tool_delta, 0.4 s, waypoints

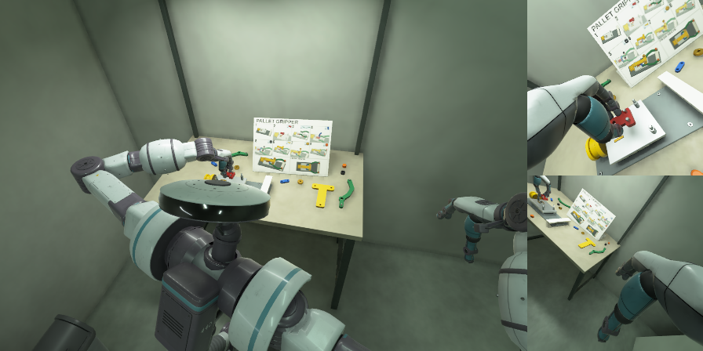R 501 689 485, 0 100 1, -1 -1 100, 119, tips 21 -14 152, 30 130 154, 6 130 155. L -243 943 1087, 0 100 0, -29 0 -96, 18, tips 21 -36 153, 34 -74 155, 9 -75 154. Base. Camera 1075, -4 67 74, 100 6 0

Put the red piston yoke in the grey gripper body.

R499500500500500500500t500500500i500500500m500500500 L471495538500499495485t503472491i498514495m499511495 B500500500
